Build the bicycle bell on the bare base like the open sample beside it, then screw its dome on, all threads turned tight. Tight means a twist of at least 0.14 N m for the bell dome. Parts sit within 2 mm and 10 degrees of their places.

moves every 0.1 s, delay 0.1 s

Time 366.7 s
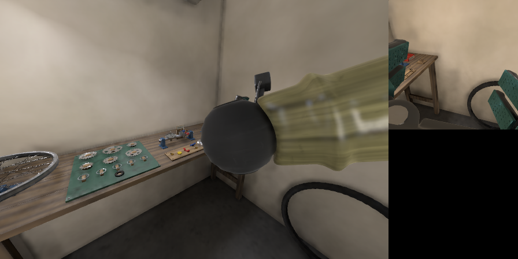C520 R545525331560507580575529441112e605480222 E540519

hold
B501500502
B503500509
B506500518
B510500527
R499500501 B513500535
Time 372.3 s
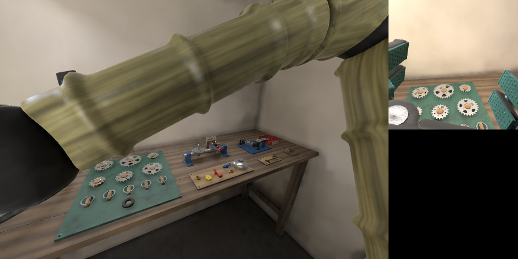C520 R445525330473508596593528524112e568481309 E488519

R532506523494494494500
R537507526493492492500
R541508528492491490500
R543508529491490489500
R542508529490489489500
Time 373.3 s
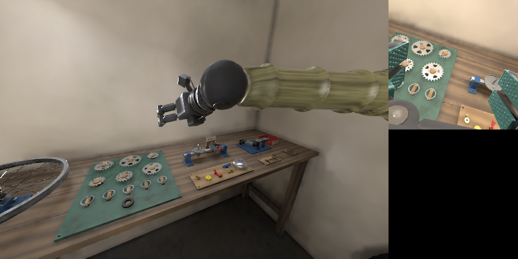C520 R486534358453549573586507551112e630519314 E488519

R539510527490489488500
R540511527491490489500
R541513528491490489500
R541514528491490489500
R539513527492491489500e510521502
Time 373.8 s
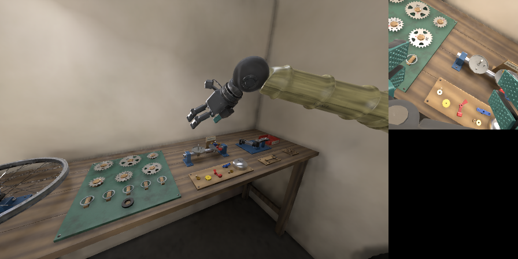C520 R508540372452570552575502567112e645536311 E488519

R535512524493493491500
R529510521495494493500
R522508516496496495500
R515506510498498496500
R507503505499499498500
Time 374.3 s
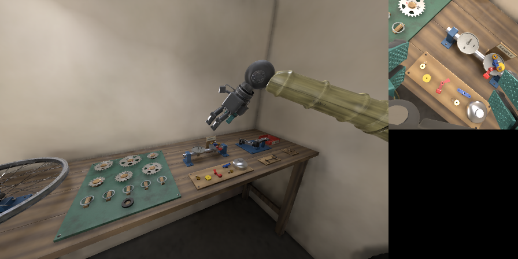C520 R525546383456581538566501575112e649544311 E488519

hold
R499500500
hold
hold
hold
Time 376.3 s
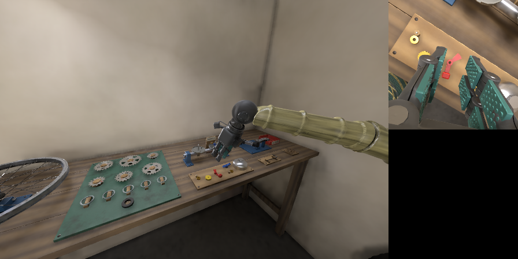C520 R528584380475592530577500563030e650551313 E488519

R500524498498503498500
R500517499499501498500
R500512500499501498500
R500506500
hold
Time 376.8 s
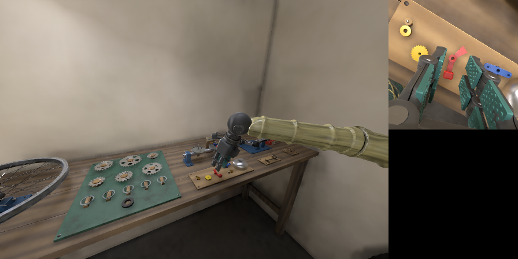C520 R528595379480594527580500560030e650552316 E488519

hold
hold
R499508500500499500500
R500517500
R500521500
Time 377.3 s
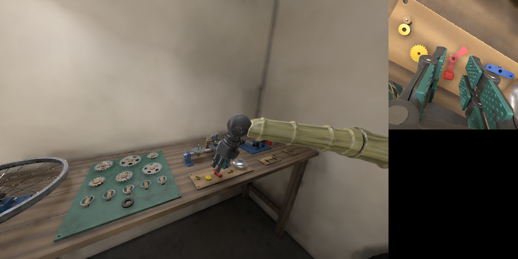C520 R528598379480594527579500561030e650553316 E488519

R500519500
R499514499
R499509499
hold
R500501500
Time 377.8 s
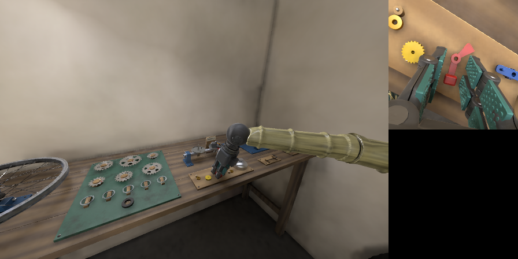C520 R528606379479594527579500561030e650555316 E488519

hold
hold
R499500500500500500481
hold
hold
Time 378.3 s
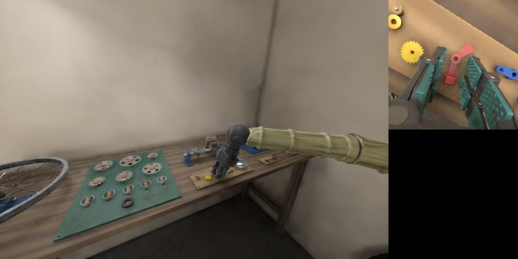C520 R528606379479594527579500561026e650556316 E488519

hold
R500498499
R500490499500500500493
R499481500500500500504
R498472502500501500500
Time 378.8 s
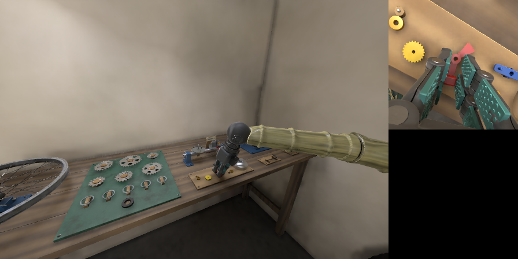C520 R528603379479594527579500561017e650555316 E488519

R496466505500503500500
R490465515500506500500e484482511
R482468525500508500500e475479519
R475478534500510500500
R473487537500510500500
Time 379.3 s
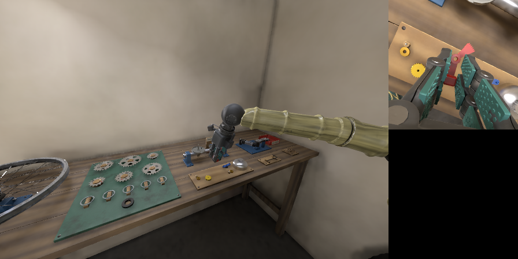C520 R523586388482594529585500553017e644547320 E488519

R474494537501509500500
R476498534501508500500
R481501527501505500500
R485504521501502500500
R491507513
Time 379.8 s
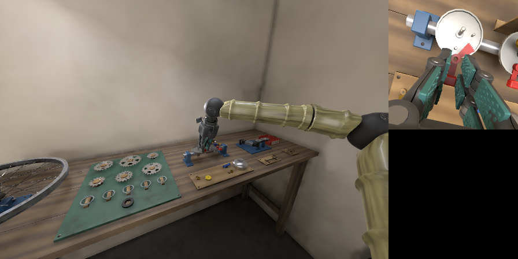C520 R511584405486594531591500541017e626538332 E488519

R496508506
R499505502
hold
hold
hold
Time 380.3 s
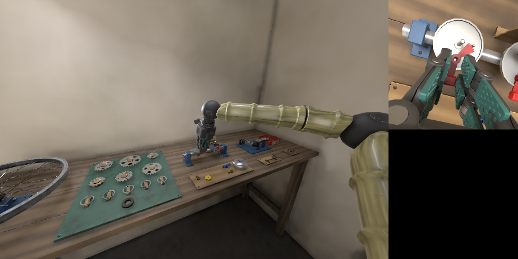C520 R509587408486594531591500541017e623538335 E488519

R500501499500501501500
R500502499
R500503499
R500504499
R499505500
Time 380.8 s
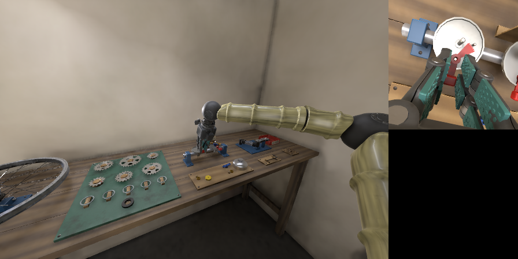C520 R509588408486594531592501540017e624538334 E488519

R499505500
R499507500e499505503
R499505500e500505502
R499503499e500503501
R499501499
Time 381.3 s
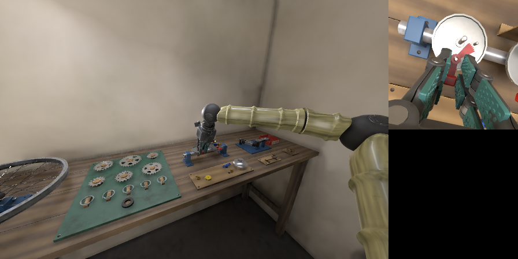C520 R509590408486594531592501540017e624540335 E488519

R499501499
hold
hold
R499501500499500500510
R499501500499500500508
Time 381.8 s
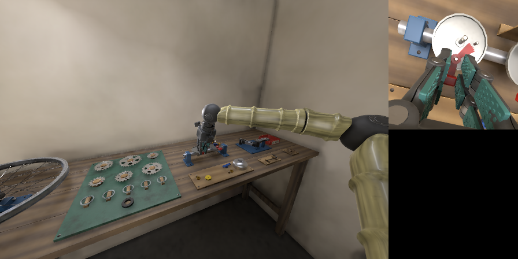C520 R509591408486594532592500540017e624540335 E488519

hold
hold
hold
hold
R500491498500499499500
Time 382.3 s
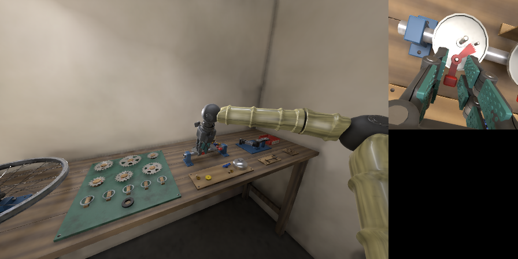C520 R509591408486594531592501540025e624540335 E488519

R501484495500498499500
R503486484498493498500
R506494474496488496500
R508499470495486494500
R507501471494485494515
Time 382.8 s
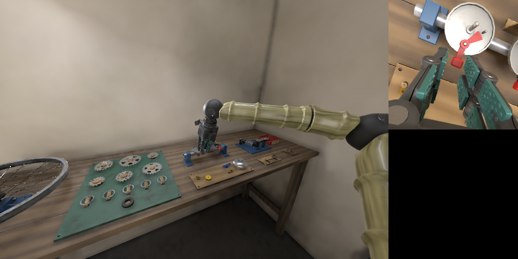C520 R511586400486596526586498551025e626538333 E488519

R506503472493484494500
R507505473493484494500
R507506474494485494500e506506499
R506507474494485494500
R506508473494485494500
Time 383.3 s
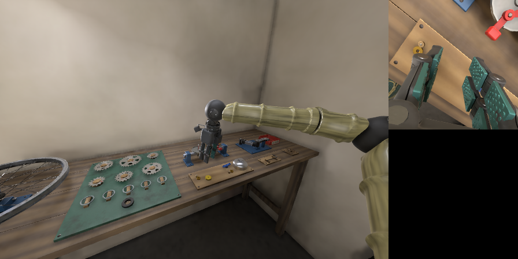C520 R515588385492599512567497574040e629540331 E488519

R507509473494485494500
R506510475494487495500
R505512480495489496500
R503512487497492497500
R502510493498495498500
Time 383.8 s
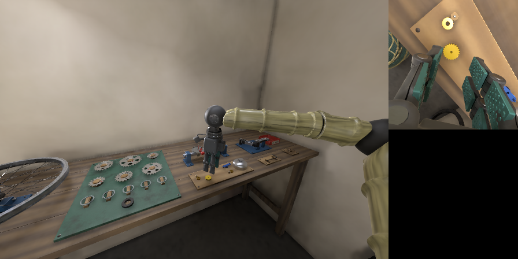C520 R518594373499600501547499588040e631542330 E488519

R500505497
hold
hold
hold
R500509500
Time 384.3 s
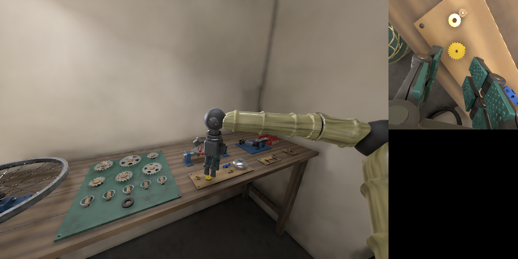C520 R518596371500600500545500589040e631542330 E488519

R500517500
R500520500
R500518500
R500514500
R500509500
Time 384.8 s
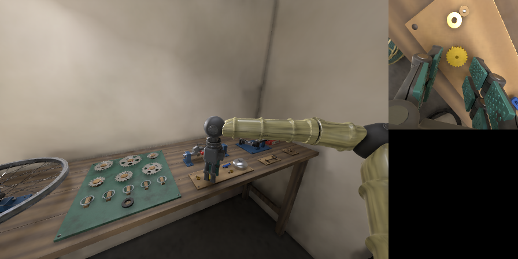C520 R518605371500600500545500589040e632545331 E488519

R500504500
hold
hold
R499500499500499500481
hold
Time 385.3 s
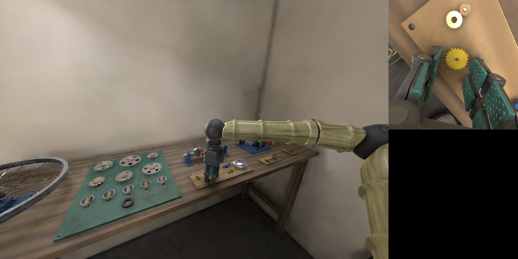C520 R518606371500600500545500590040e632546332 E488519

hold
hold
R500498500
R500490500500500500493e500500500
R499481502500500500504
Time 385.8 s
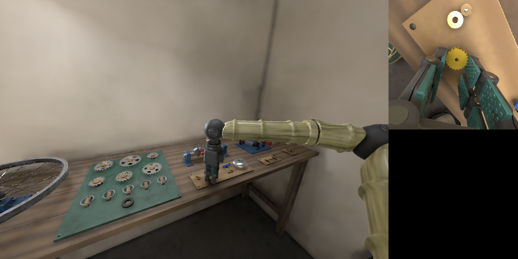C520 R518606371500600500544500590027e632546332 E488519

R498475509500498500500
R497472518500494500500
R496473527500489500500
R496475532500485499500
R496478533500483499500
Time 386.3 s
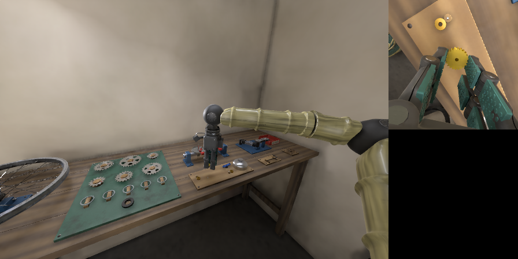C520 R517592381499600499533501594027e629542333 E488519

R496481530501482500500
R496482529501482500500e487501510
R496483528501482500500
R496487530501482500500
R496490531501482500500
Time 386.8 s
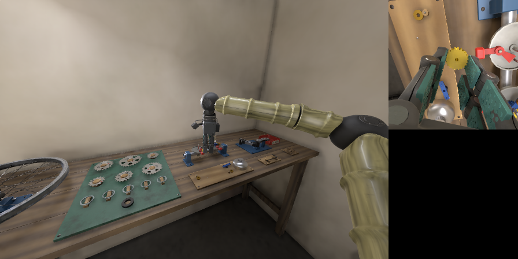C520 R516582397500600499499501600027e620541338 E488519

R496493533501482500500
R495496535500483500500
R495499537500483500500
R495503537501485500500
R496509528502490500500
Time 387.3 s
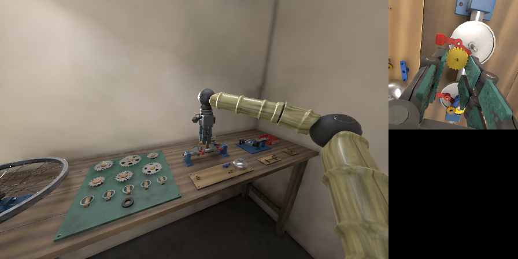C520 R513579416499600498467501594027e610542345 E488519

R497515516501494499500
R499515506
R499512501
R500507499
R500502500
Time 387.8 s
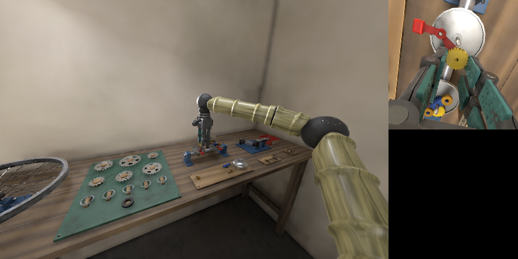C520 R513586423500600499460501592027e606544349 E488519

hold
hold
R500502499
R500503499
R500504499
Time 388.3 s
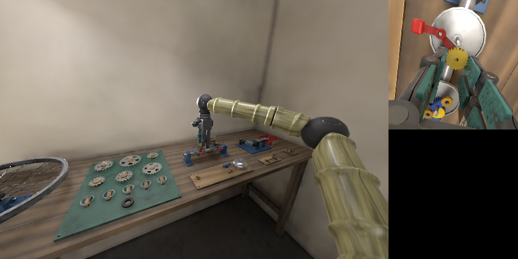C520 R513587423500600499460501592027e606545349 E488519

R499503500
R499503500
R499503500
R500505500
R499507500e501506502
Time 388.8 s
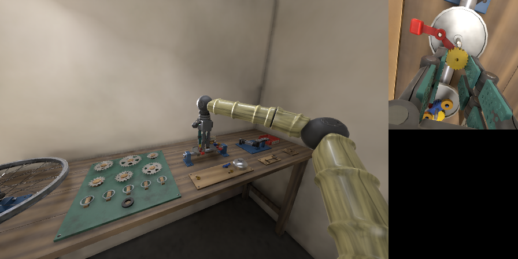C520 R513588423500600499460501592027e606545349 E488519

R499506500
R499503500
R499502499
R499502500
hold
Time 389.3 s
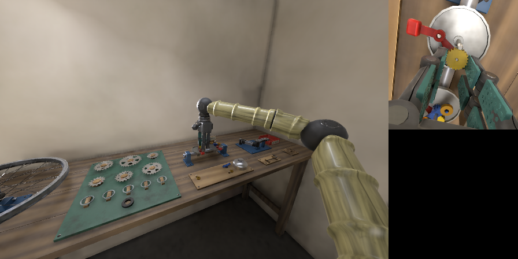C520 R513591423500600499460501592027e607547350 E488519

hold
hold
R499500500501500500510
R499500500501500500509
R499500500500500500500
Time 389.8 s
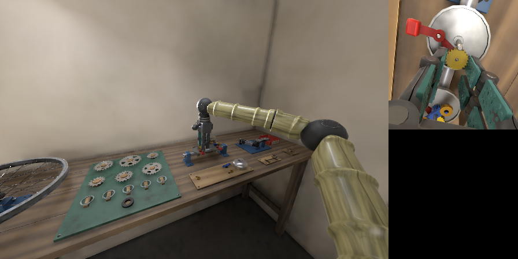C520 R513591423500600500460500592033e607547350 E488519

R500500499
hold
hold
hold
R500490500
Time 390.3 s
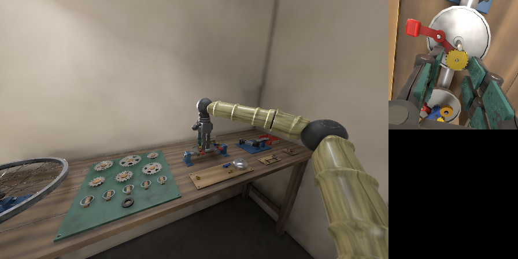C520 R513591423500600500460501592036e607547350 E488519

R501480499
R507475493
R516476487500498500500
R529486479500497500500
R537497472500496500488
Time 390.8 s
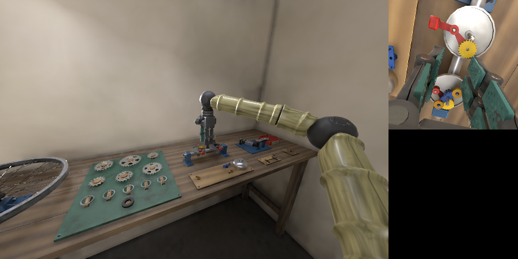C520 R518581419500600500458500591036e610544347 E488519

R541504469500494500500
R541507469500494500500
R537512471500495500500
R532517475499495500500e534519479
R523521482499496500500e525519485
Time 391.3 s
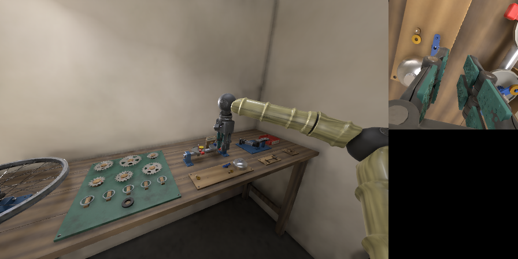C520 R538585403500600501450499586024e632549333 E488519

R515521488499497500500
R507517493
R502512497
R500507500500499499500
hold
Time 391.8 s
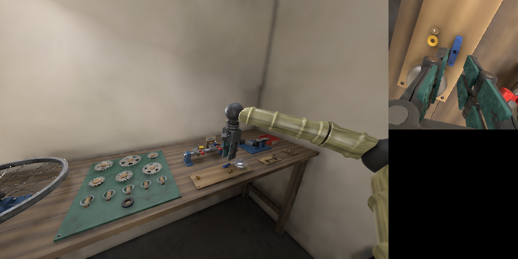C520 R544594398500600500446500584024e640556328 E488519

R499500500500500500500
hold
R499501499
R496508497500501500500
R492516495500502500500
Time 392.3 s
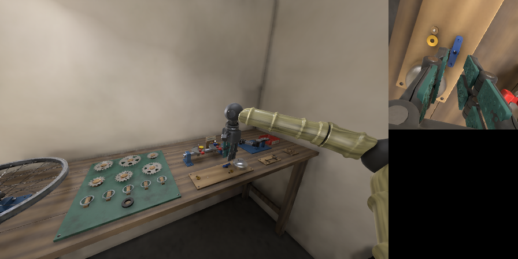C520 R544595398500600500446500584024e640556328 E488519

R493520495
R496520497500501500500
R499515499
R499510499
R499505499
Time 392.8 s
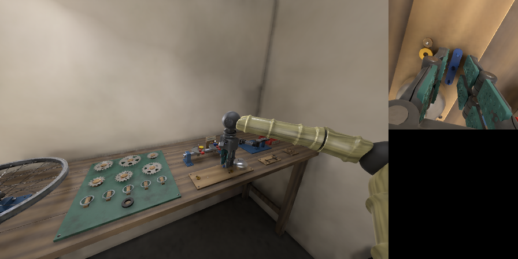C520 R542605397500600500448500585024e641558329 E488519

hold
hold
R499500500500500500484
hold
hold
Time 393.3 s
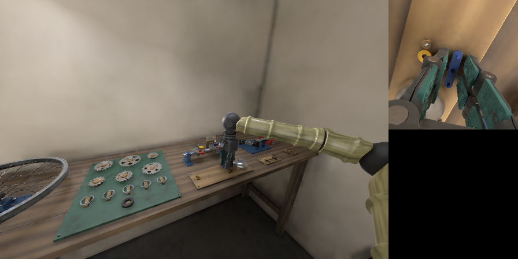C520 R542606397500600500448500585018e641559329 E488519

hold
R500498500
R500491499500500500496
R499483500
R494474502
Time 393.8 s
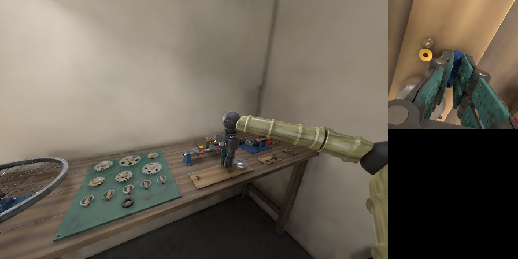C520 R542603396500600500448500585012e641558328 E488519

R488469506500501500500e487487508
R481466510500503499500e480484513
R475466513500504500500e473482517
R470468516500504500500
R466471518500504500500
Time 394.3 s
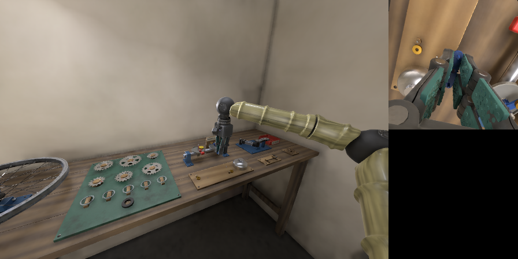C520 R533586402500600500452500588012e632551334 E488519

R463480520500504500500
R461488521501504500500
R463495521501504500500
R466498518501503500500
R472500515501502500500
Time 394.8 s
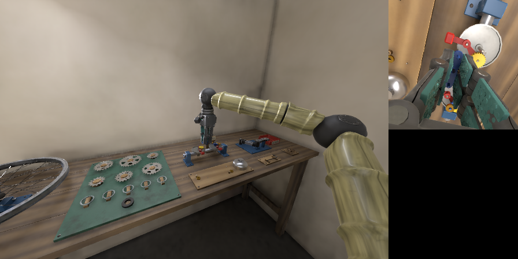C520 R513578413500600499459501591012e612542344 E488519

R479501511
R486502508
R491503505
R495502502
R498501500
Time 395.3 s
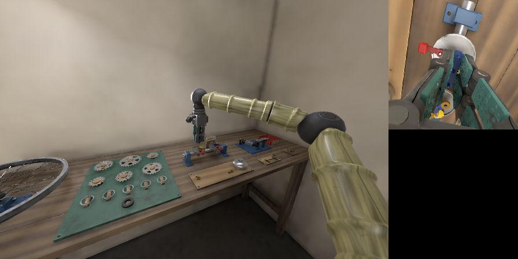C520 R505579418500600500460500592012e602540349 E488519

hold
hold
R500502500500501500500
R500504500
R500504500
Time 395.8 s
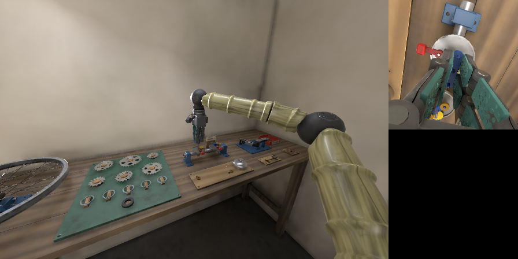C520 R504580418500600500460500592012e602541349 E488519

R500504499
R499504499
R499505500
R499507500
R500509499
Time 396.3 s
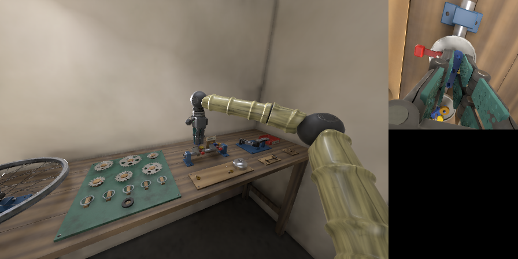C520 R504583418500600500460500592012e602542350 E488519

R500510499
R500511500
R500510500e501508503
R500508500
R500506500
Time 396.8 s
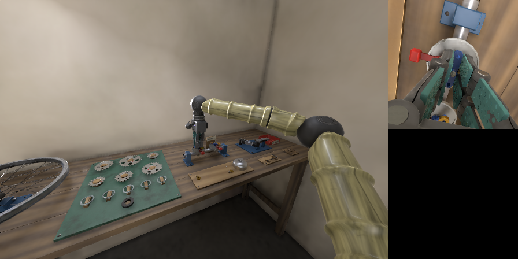C520 R504588418500600500460500592012e603544350 E488519

R500503499
hold
hold
R500501500499500500510
R499501500499500500509
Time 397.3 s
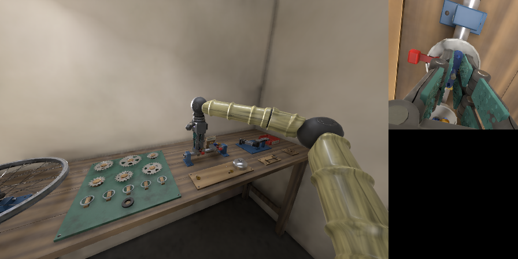C520 R505589418500600500460499592012e604545351 E488519

R499501500
hold
hold
hold
R500491500
